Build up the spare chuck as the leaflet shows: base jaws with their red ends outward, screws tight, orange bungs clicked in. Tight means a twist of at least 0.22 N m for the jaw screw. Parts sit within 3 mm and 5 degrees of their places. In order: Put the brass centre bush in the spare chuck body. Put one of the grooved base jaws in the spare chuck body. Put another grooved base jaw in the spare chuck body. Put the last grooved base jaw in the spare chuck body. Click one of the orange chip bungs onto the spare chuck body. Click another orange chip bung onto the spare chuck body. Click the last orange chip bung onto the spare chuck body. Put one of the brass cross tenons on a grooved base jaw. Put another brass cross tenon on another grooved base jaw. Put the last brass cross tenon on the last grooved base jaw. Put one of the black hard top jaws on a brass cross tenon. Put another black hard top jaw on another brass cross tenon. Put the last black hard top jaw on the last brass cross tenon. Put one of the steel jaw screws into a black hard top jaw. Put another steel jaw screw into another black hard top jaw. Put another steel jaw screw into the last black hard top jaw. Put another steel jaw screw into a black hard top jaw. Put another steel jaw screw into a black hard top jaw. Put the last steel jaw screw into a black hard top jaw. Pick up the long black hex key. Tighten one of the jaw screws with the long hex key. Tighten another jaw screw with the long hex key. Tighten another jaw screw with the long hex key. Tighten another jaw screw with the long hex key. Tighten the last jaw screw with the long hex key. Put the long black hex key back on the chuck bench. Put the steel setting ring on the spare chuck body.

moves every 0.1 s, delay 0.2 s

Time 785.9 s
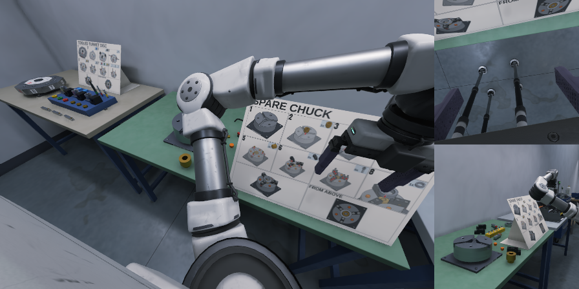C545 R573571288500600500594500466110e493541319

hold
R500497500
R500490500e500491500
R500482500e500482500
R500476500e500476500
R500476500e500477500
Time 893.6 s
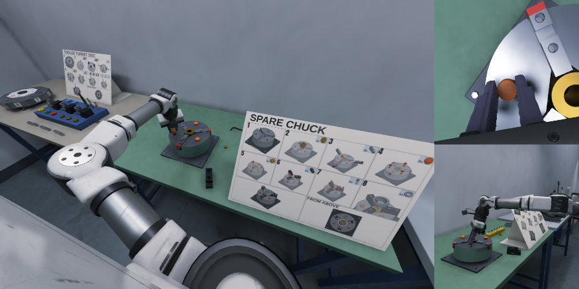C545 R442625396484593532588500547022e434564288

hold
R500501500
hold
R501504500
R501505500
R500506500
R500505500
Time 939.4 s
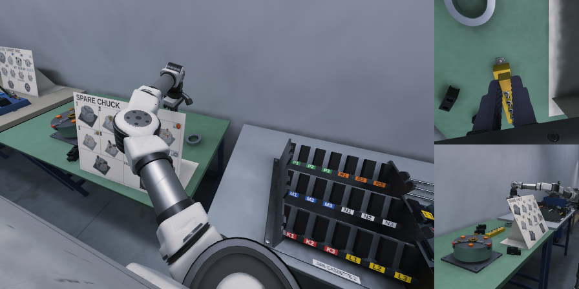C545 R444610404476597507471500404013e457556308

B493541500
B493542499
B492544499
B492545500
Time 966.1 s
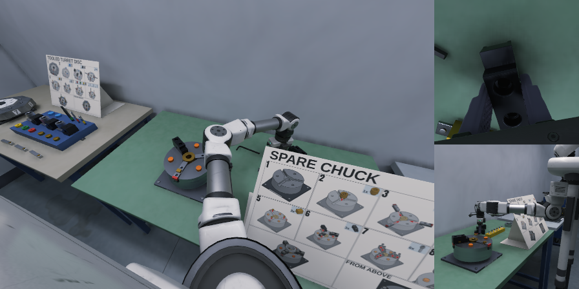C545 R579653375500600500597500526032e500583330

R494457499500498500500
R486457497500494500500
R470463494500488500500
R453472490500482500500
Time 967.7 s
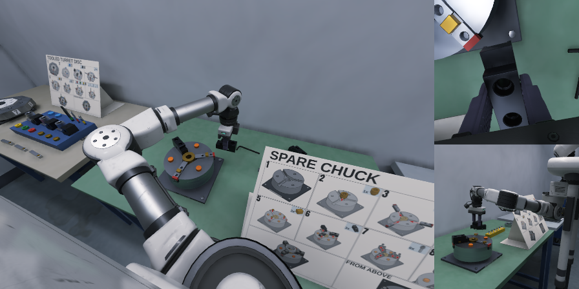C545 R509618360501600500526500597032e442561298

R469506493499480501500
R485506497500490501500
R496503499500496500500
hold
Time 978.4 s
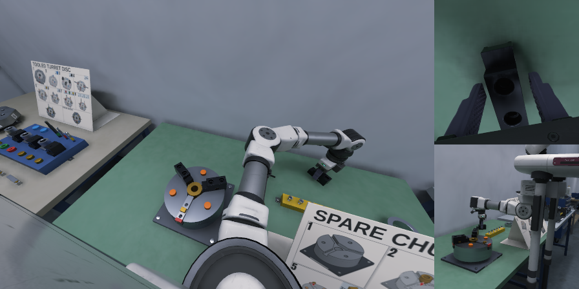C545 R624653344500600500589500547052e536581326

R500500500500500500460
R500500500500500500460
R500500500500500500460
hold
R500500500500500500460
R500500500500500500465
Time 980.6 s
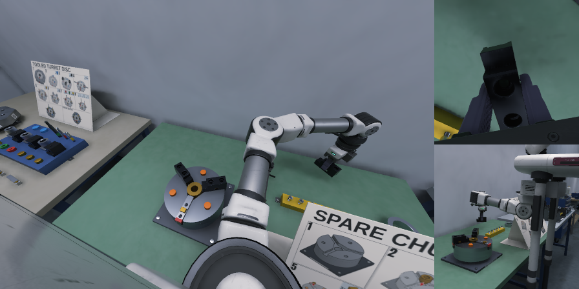C545 R624635344500600500588500547032e535572326

B499500500
B496503500
B491509500
B485517500
B478524501
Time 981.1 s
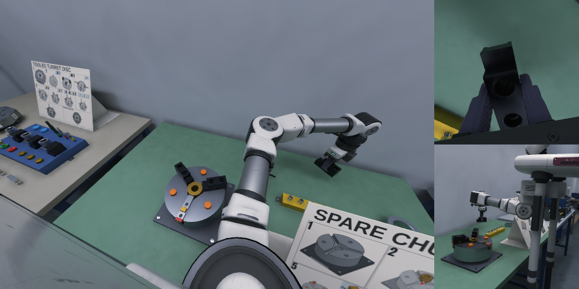C545 R624635344500600500588500547032e535572326

B472530501
B468535501
B465539500
B463541500
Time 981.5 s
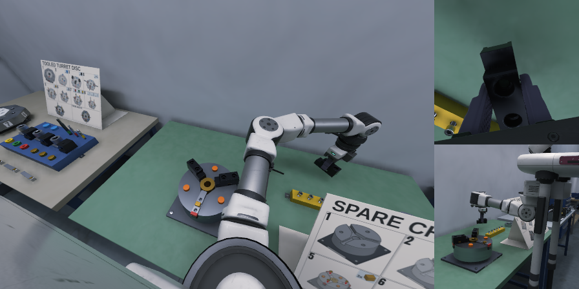C545 R624635344500600500588500547032e537572327

B462542500
B462542501
B463540501
B465537501
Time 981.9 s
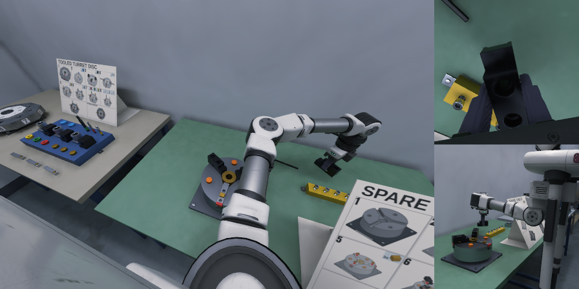C545 R624635344500600500588500547032e538572327

B468534500
B473529500
B479523500
B485516501
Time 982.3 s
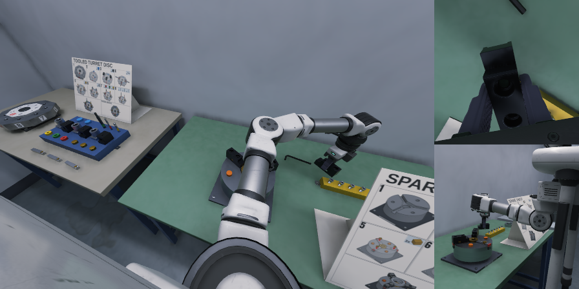C545 R624635344500600500588500547032e537572327

B492509500
hold
hold
hold
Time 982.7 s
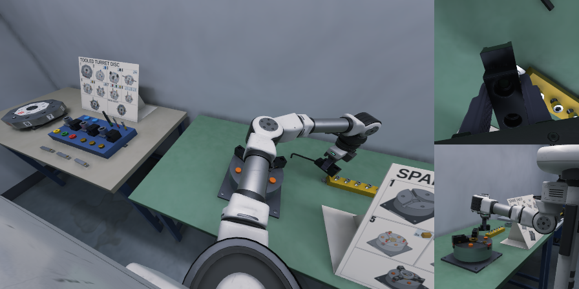C545 R624634344500600500588500547032e535572326

hold
hold
R490492499500505500500
R477487497500510500500
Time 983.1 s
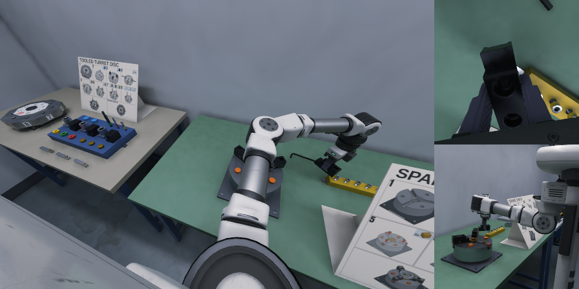C545 R624635344500600500588500547032e535572326

R460479491500515500500
R448474482500518500500
R442473474500518500500
R441476469500517501500
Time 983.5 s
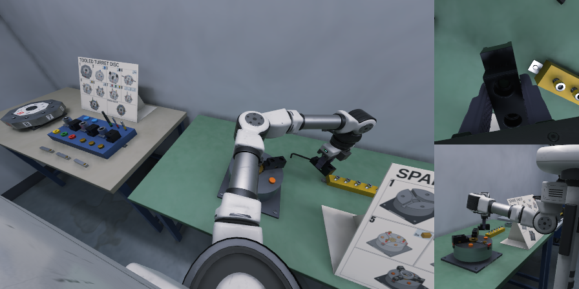C545 R613629342500600501595500532032e525569328

R440479466499516501500
R439481466499515501500
R437483468499515501500
R436485471500515501500
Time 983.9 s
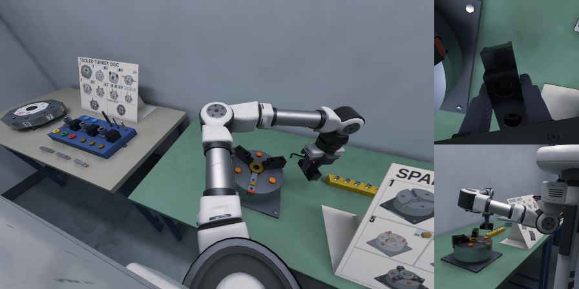C545 R589620329501600501600499508032e500562328

R434489477500515501500
R432493483499515500500
R432498493499516500500
R435501503499515501500
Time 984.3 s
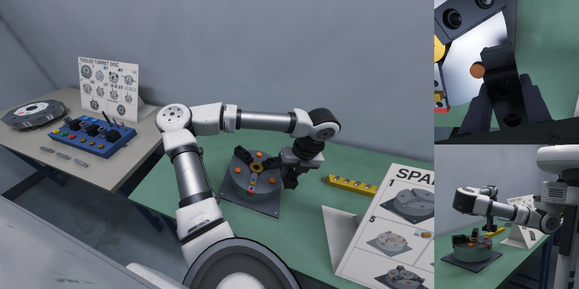C545 R562615318500600502599500487032e475560321

R449503509500512501500
R465503509500509501500
R483502506
hold
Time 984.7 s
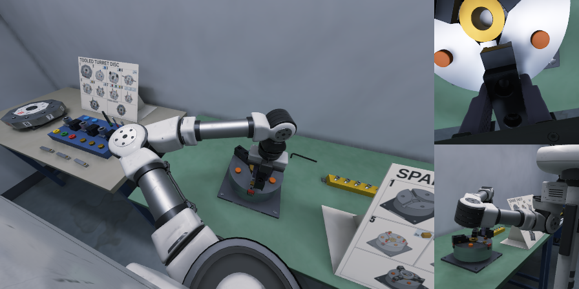C545 R539616319501600501595500468032e450567308

hold
hold
hold
hold
hold
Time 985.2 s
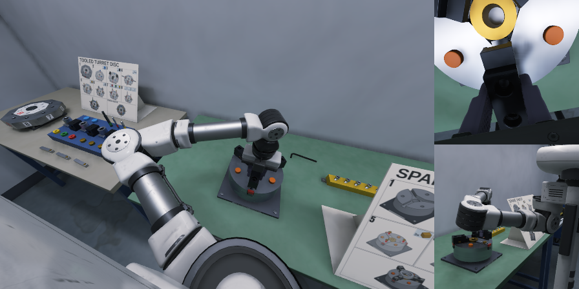C545 R536617320500600501594500466032e447568305

R500498501
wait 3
R500501499
R500504499
R501505499
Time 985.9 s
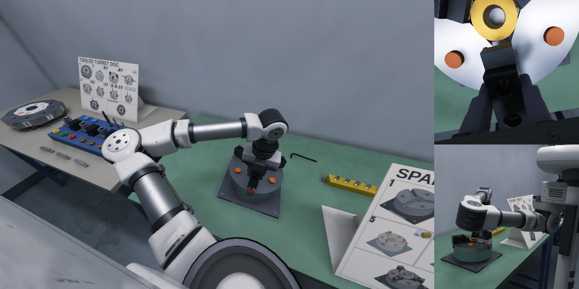C545 R536617320500600501594500466032e447568305

R501504499
R501502499
hold
hold
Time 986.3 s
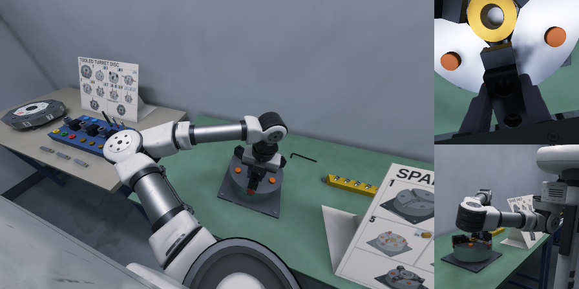C545 R537620320500600501594500466032e447569305

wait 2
R499499500500499499500
R499501500
R500503500
R500504500
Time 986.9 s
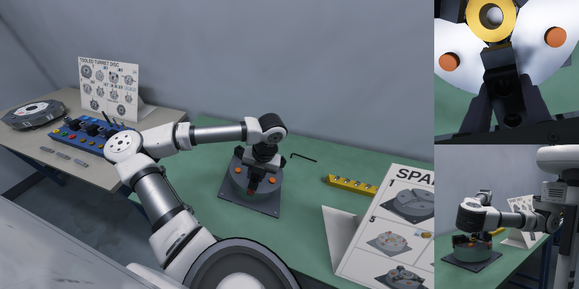C545 R537620320500600501594500466032e447570305

R500504500
R500502500
hold
hold
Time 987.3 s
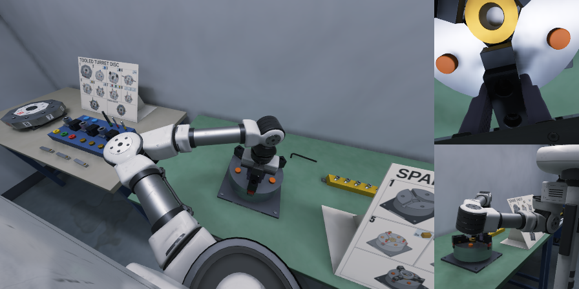C545 R536622320501600501594500467032e446571305

hold
R500501500
R500503500
R500505499
R500504499
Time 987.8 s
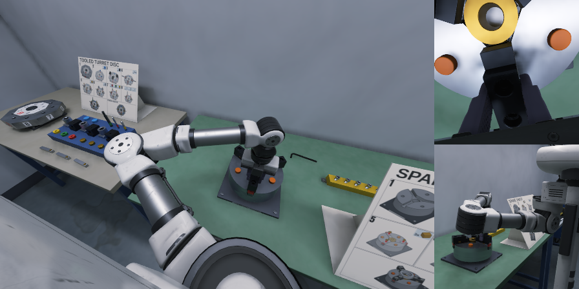C545 R537623320501600501594500467032e446572305

hold
R500500500
hold
hold
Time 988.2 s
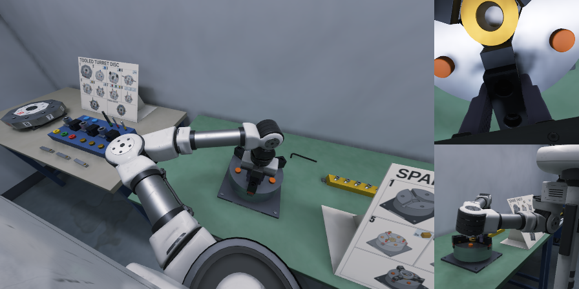C545 R537625320500600500594500467032e447573305

R500499500
R500498500
hold
hold
R500500500500500500515
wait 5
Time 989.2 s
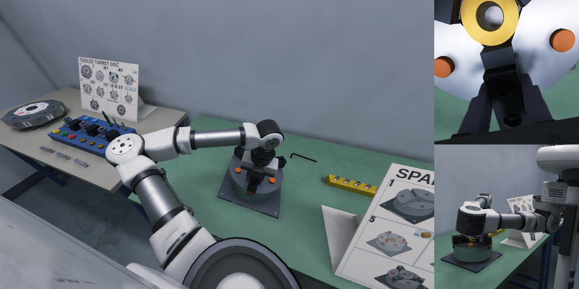C545 R537625320500600500594500467040e447572305

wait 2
R500494500
R500486500
R504474501
R512467502500498500505
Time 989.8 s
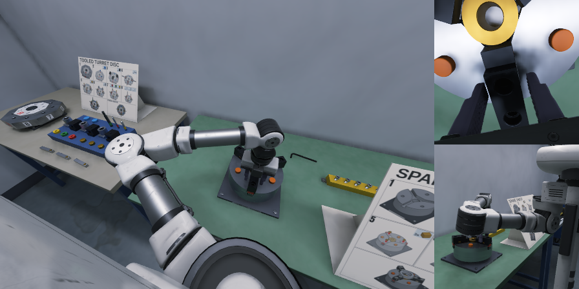C545 R537624320501600501594500467047e447572305

R530472505500496500500
R547484509500494500500
R560496512500493500500
R565504513500492500500
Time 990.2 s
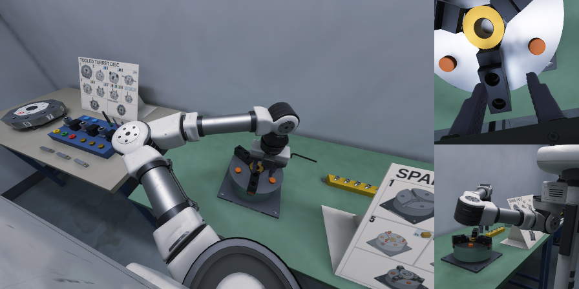C545 R545612322501600501595499470049e452565309

R567509513500491500500
R567513513500491500500
R566516513500491499500
R566518513500492499500
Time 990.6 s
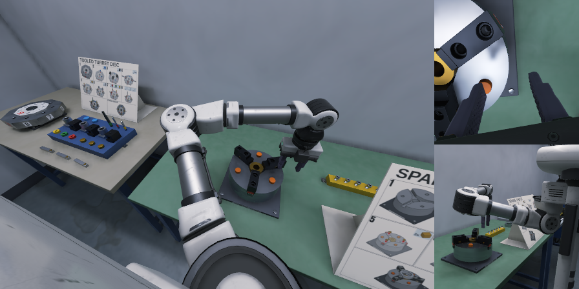C545 R571614327500600500598500482052e477561322

R566518512500492499500
R567518512501492499500
R567518511501492499500
R566517510501493499500
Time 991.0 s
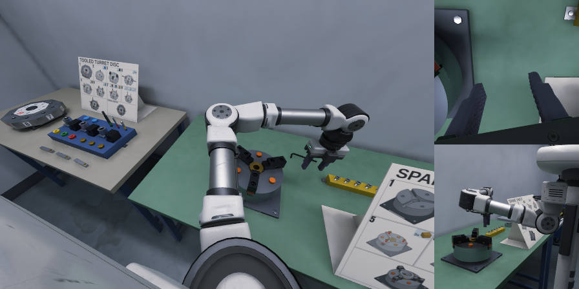C545 R599621332500600499600500493052e504564328

R566516509500494499500
R563514509500494499500
R550511507501495500500
R534507505501496500500
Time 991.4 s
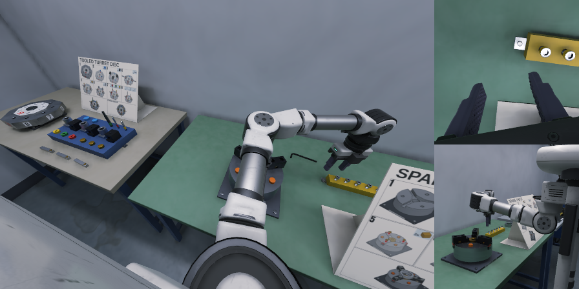C545 R626627336500600499600500503052e532568326

R517503503
hold
R500501501
hold
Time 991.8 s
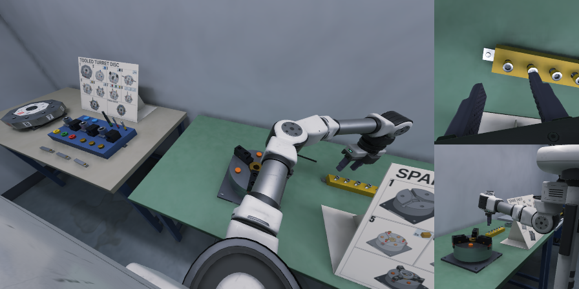C545 R638630338500600499600500508052e549571320

R500502500500500500480
R500507500
R501514500
R501522500
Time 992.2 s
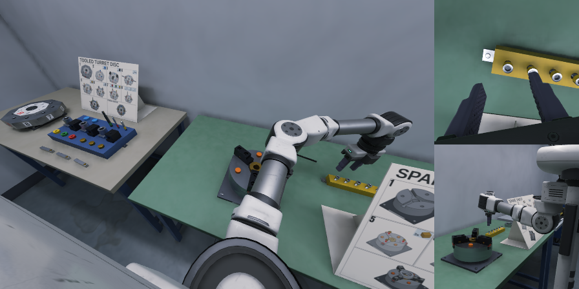C545 R638630338500600500600500508052e549571320

R501527499501500499500
R501525499
R501519500
R500513500
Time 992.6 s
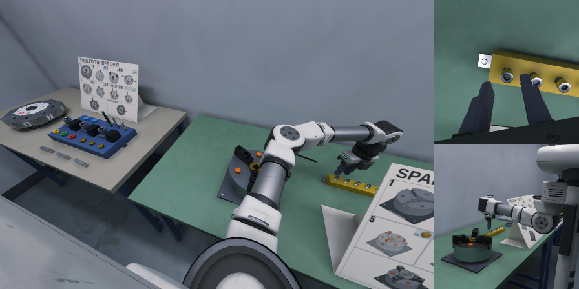C545 R638640337501600500600499508032e549575321

R500509500
hold
hold
hold
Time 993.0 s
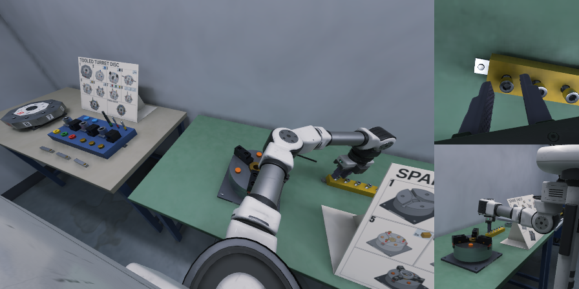C545 R639645338501600500600499508032e549578321

R500500500500500500468
hold
hold
hold
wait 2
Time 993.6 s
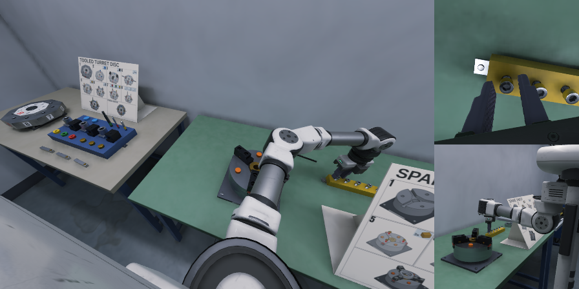C545 R639645338501600500600499508021e549579321

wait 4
R500497500
R500492500
R500484500
R500478500
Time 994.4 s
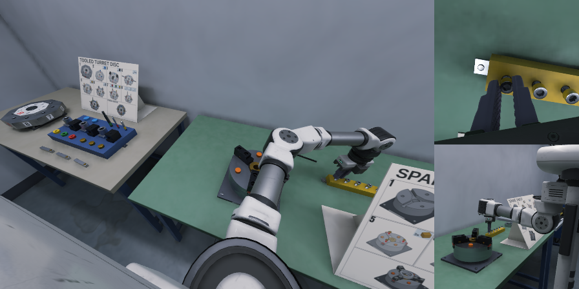C545 R639644338501600500600499508015e549578321

R500472500
R498470500500499500500
R494470500500493500500
R488473500499484501500
